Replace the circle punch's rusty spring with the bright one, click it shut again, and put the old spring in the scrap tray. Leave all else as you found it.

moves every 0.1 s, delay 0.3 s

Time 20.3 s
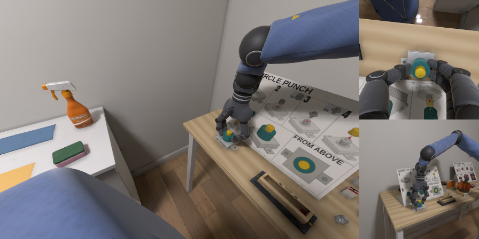C539 R553603355500600500446500584035t500471675i515528677m485530677e623481278

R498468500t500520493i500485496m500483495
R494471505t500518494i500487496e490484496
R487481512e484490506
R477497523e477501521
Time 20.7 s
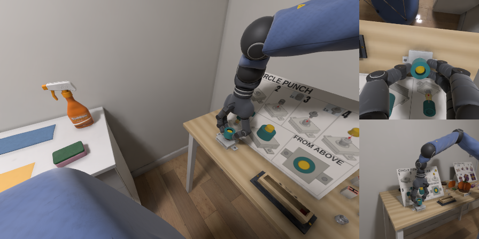C539 R553596355500600500446500584034t500472675i515527677m485530677e622478276

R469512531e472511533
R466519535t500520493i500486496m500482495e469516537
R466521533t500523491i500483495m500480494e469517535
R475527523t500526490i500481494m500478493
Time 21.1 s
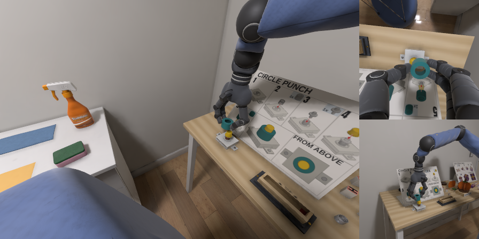C539 R548588361500600500446500584035t500471676i515527677m485530677e615474279

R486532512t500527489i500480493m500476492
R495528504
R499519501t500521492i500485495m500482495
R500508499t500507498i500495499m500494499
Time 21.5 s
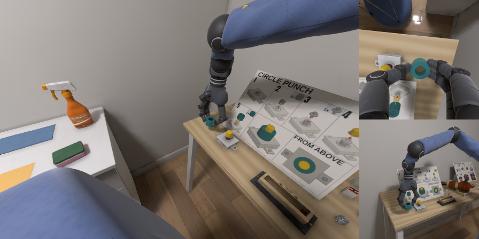C539 R535598374500600499446501584035t500472675i515527677m485530677e603481293

Rt500499500i500501500m500501500
Rt500498500i500502500m500502500
Rt500497500i500503500m500503500
Rt500497500i500504500m500503500
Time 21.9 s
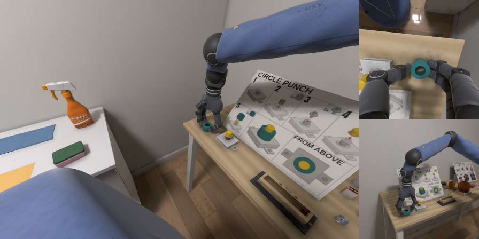C539 R533608375500600500446500584035t500471676i515528677m485530677e602487297

Rt500497500m500503500
Rt500497500i500503500m500501500
Ri500503500m500501500
R499502499t500498500
